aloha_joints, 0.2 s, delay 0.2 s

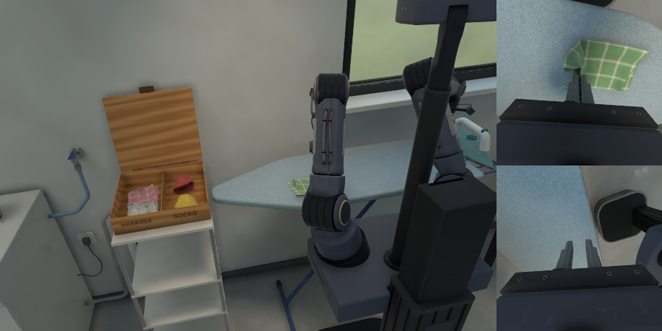R joints -45 41 -98 104 -147 -72 46, 375 -364 1042, 0 9 -100, -97 24 2, 22. L joints -45 42 -30 97 4 51 21, 456 42 966, 0 -5 -100, -6 100 -5, 2. Torso joints 539. Base. Camera -673 525 1745, 84 -13 -53, -19 -98 -7
[-0.784, 0.735, -0.524, 1.688, 0.075, 0.896, 0.371, 0.02, -0.790, 0.711, -1.708, 1.809, -2.571, -1.256, 0.803, 0.20, 0.539, 0.000, 0.000, 0.000]

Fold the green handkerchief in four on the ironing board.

[-0.744, 0.699, -0.510, 1.714, 0.091, 0.879, 0.326, 0.00, -0.790, 0.712, -1.708, 1.809, -2.571, -1.256, 0.803, 0.20, 0.539, 0.000, 0.000, 0.000]
